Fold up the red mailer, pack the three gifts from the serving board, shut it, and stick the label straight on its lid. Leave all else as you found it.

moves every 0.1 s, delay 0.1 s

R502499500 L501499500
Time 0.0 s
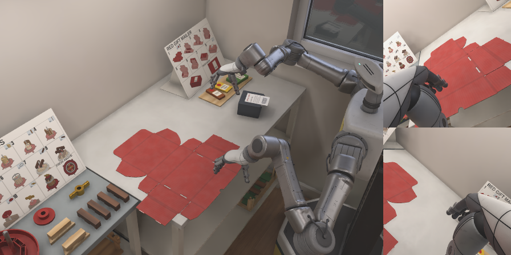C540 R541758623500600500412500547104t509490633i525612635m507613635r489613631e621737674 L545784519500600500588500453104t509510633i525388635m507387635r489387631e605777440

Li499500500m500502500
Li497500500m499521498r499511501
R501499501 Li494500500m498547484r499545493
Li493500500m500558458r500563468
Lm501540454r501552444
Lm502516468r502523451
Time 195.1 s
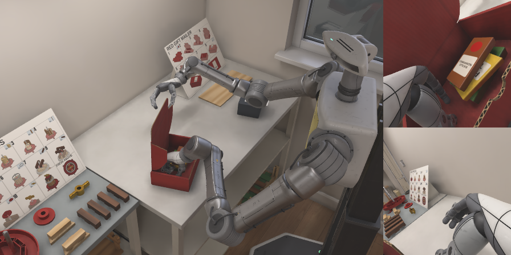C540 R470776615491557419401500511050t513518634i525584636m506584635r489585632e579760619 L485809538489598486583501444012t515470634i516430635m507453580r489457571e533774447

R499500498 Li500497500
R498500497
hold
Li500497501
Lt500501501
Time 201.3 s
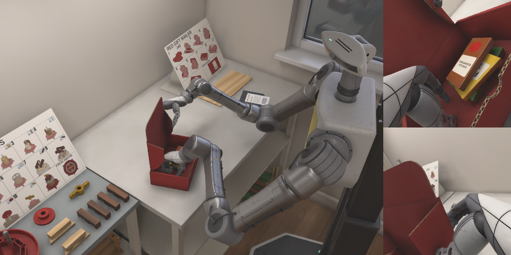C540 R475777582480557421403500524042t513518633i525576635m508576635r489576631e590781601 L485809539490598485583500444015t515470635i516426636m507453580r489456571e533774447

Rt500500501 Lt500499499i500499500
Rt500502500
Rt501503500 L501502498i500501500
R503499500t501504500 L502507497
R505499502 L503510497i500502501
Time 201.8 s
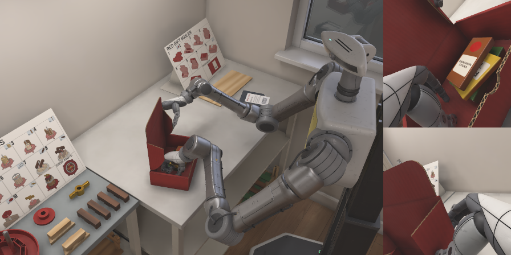C540 R474777582480557421403500524042t513517634i525576635m507576635r489576631e590781601 L484809539490598486583500444014t515469634i516426635m507453580r489456571e533774447

R506499506t501503500
R506500509t500503500 Lt500501501i501503500
R507500512 Li501504500
R508500516t501503500 Li501504499
R510500523t501506499i500497500m499499500 Li501505499
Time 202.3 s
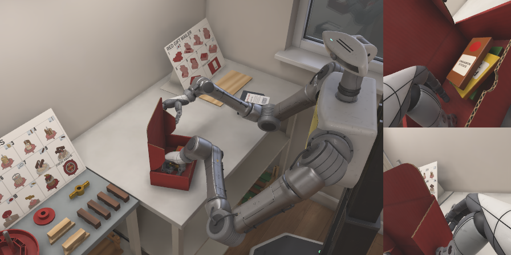C540 R478776586480557421403500524038t514522634i525576635m507576635r489576631e593781604 L485809539489598486583502444014t515469634i515426636m507453580r489456571e534774447

R511494527502500501500t501518496i499490498m499496499r500495500 Lt500501500i501505499
R510480525507501503500t500501500i500501500m500501500r500501500 Li502506499
R507463517512502506500t499497501m500501500r500501500 Li502507499
R505448507517502509500m500502501 Lt500501500
R503439501521502511500r500501500 Li502507499
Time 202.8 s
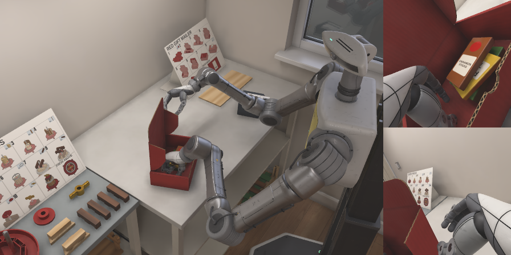C540 R482769598476563426404493525030t515528634i525574635m506575635r489575631e596779611 L485809539489598486583501445014t515470634i516426636m507453580r489456571e534774447

R503435498522502511500 Lt500501501i502508499
R503446499519502509500e486483510
R501470499510501506500e490491504 Li502509499
R500491499 Li502509498
R500500500500500500500
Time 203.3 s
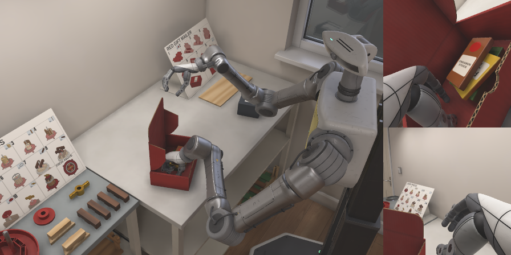C540 R483743599461578451408469523033t515526634i525576635m506576636r489576632e591771617 L485809539489598486583501444013t515469634i516427636m507453580r489456571e534774447

R500500500 Li502509498
Li499500500
Li499495501
R499500498t500501500i500499500m500498500r500498500 Lt499504501i498494501
R489500492503499501500t500502500m500499500 Li499494501
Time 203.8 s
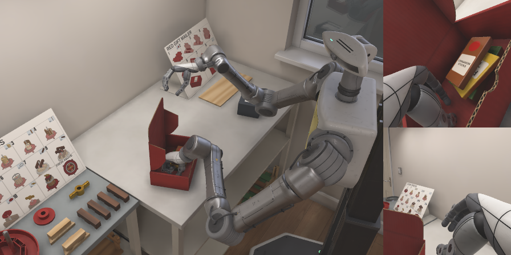C540 R483743599461578451408469523033t515526634i525576635m506575636r489576632e591772617 L485809538491598485583499444008t516468634i517434634m507453580r489456571e533774447

R477500483508498502500t501508499i500496499m500498499 Lt499505501i499493501
R476500470513501503500t500501500i500498500m500499500 Li499493502
R485500460516504504500i500500501m500499500r500499500 Lt499506501i499493502
R492498457515505504500t500501500i500498500m500496500r500495500 Li499493502
R495499463511504504500t501503500i500495500m500495500r500495500 Lt499506501i499491502
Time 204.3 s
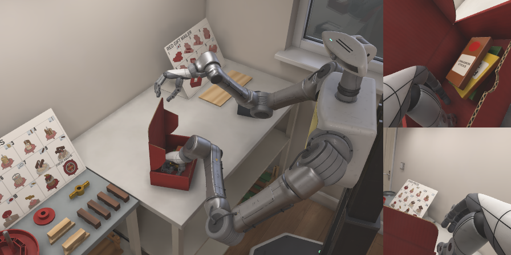C540 R474743585456584469410459518028t515529634i525573636m506572635r489573632e582771609 L485809539490598485583500444010t515468634i517432635m507453580r489456571e533774447

R495500471506502503500t501504500i500494500m500495500r500494500
R495500476502501503500t500503500i500495500m500495500r500494500 Li499490502
R497500482500500502500t500503500i500494500m500495500r500494500 Lt499507502
R499500486500500502500t500503500i500494500m500495500r500494500 Li499489502
R500500492500500502500t500503500i500495500m500495500r500494500 Lt498508502i498488502
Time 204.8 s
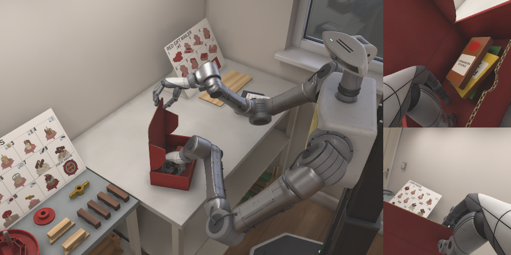C540 R472743573451583475413454517013t516535634i525564636m506564635r489563632e580773601 L485809538490598486583500444010t516468634i517431635m507453580r489456571e533774447

R501501496501500502500t501503500i500494500m500495500r500494500 L501510498
R502501499t501504501i500494500m500495500r500494500
R503501500500500502500i500494500m500495500 Lt499509501i499490501
R506503499501500507500t501504500i500495499m500495500
R510506498503500514500i499496498m500500499r500497500
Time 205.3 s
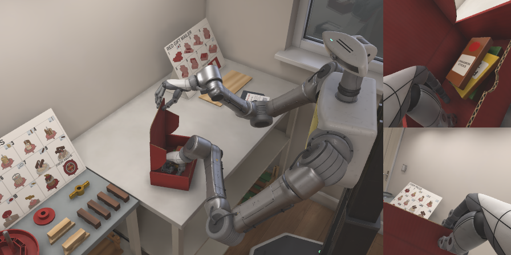C540 R473743572448582475415451517003t516538635i526559637m506557636r489556632e581775600 L485809539490598486583500444011t515468634i516429635m507453580r489456571e533774447

R509510498504500519500t501510497i498492497m500499499r500496500 Lt499510501
R505515499504499522500t502516494i497489496m500498498
R500519500505500523500t501516494i497487495m500497498r500496498e538526484 Li499491502
R498523500505500523500t501514495i497485494m500496498r500495498e535523482
R496526501505500523500t500511496r500494497 Lt498509502
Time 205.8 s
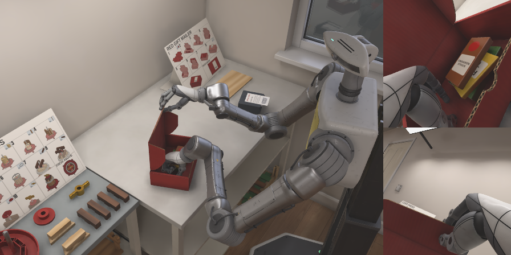C540 R476746572422560481437423512000t518544633i525559636m506557635r489555633e597787595 L485809538490598486583501444014t515471634i516428635m507453580r489456571e534774447

R495529501505500523500t501512496i498487495m500496498r500494497
R495531500505500522500t501511496
R496531500504500521500t501512496i497488496 Lt499507501i500493501
R498523500502500515500t501513495i497490496 Lt499506501
Rt501515494i497492496r501492496 Li500494501
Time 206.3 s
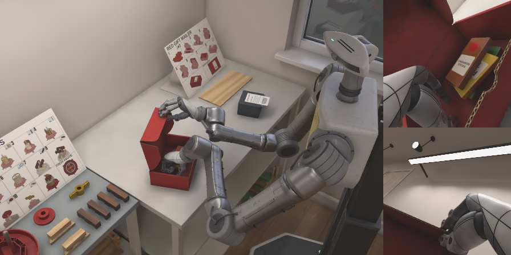C540 R474757572404525484474403504000t517542634i525557636m507559635r488559634e608796574 L485809539490598486583500444015t515472635i516428636m507453580r489456571e533774447

Rt502516494i498492497 Lt499505501
R498505500499500499500t502516494i498493497
Rt502515494r500492497 Lt499504501
Rt502515494i498492497 Li500495501
R499504500499500498500t501513495i499493497m499496498r500493497
R501500500498500494500t501505498i500497499m500498499r500497499 Lt500503501
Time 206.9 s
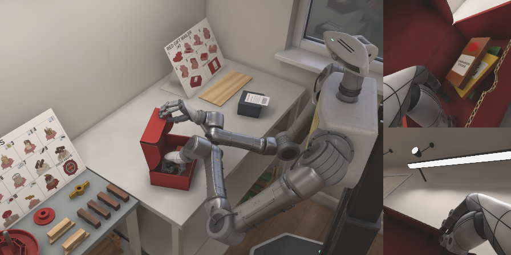C540 R474757572404523484476403504000t517542634i525557636m507559635r488560633e609796573 L485809539490598486583500444015t515472635i516427636m507453580r489456571e533774448

R504495499497500488500t500499500i499500500m501500500r501500500
R506491499496500485500i499501500m500501500 Li500496501
R507490498496500485500m500501500r500501500 Lt500503500
R507487498496500484500t500499500i500501500m500501500e494492531 Lt500502500
R507485498496500482500t500498500i500502500m500502500r500502499e489488535 Li500497501
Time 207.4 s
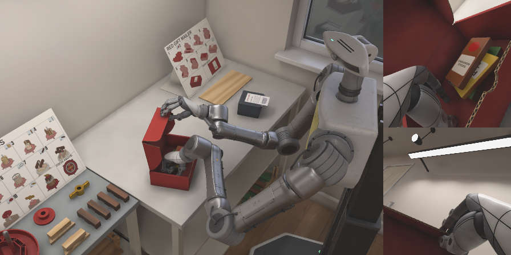C540 R477754571411541483457410509003t517541634i525559636m507561635r489562634e609795585 L485809539490598486583500444015t515472635i516428636m507453580r489456571e534774447

R508482498496500480500t499494500i500507499m500506500r500505498e482482538 Lt500501500
R509479498495500478500t498491500i500511499m499509500r500512499e475477538
R512477497497502476500t498488500i500512500m499510500r500512499e466473532 L501507497t500499500
R514476495501504474500t498488500i500512500m500510500r500511499 L501501497
R509477493504506473500t498488500i500511500m500511500r500509499 L501485497500498499500i500497500
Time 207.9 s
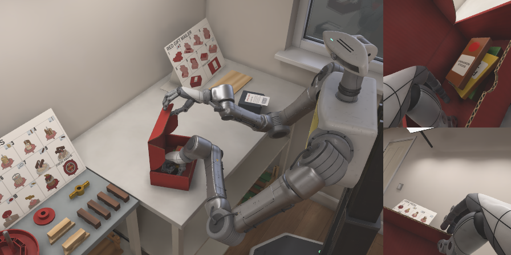C540 R482746570429567480430430514022t515531634i525570635m507570635r488572632e599786599 L485809539490598486583501444015t515472634i516428636m507453580r489456571e534774447

R501479491506506473500t498489500i500511500m500511500r500510500 L501466498500496499500t500499500i500498500
R487481490507506475500m500508500 L510452498500497500500t500499500i500502499
R473485490507505478500t499497500 L520450495t500499500i500503500e489489505
R465490491505504480500 L523459485501504500500t500499500e492491488
R464496493504503482500 L518470473503512500500i500502500
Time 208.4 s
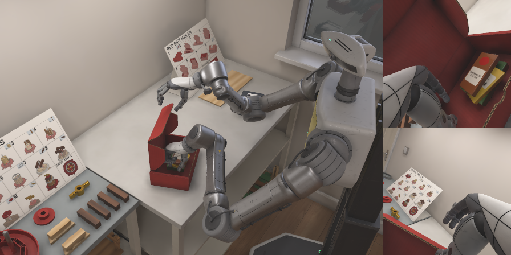C540 R477737566467594495407468518051t513517634i525584635m507584635r488585631e565760598 L490790537490599486585501447014t515471634i516428636m507453580r489456571e530770447

R466506497502501485500 L507483457505522500500
R470518502500501488500 L496493446507529500500
R481517503499500493500 L490498440508533500500
R493509503 L489499440509534501500
L493498459507524501500
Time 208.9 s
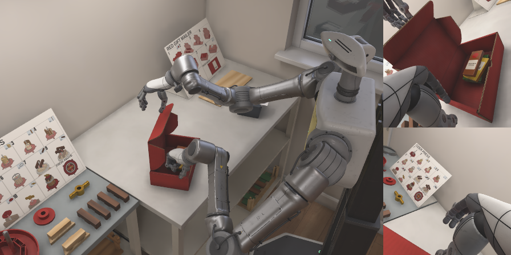C540 R464742565489599497402490518051t513517634i525584635m507585635r488585631e556749593 L490784513486599502553509416013t515470634i516429636m507453580r489456571e536760406

L498497482504510500500
hold
hold
hold
hold
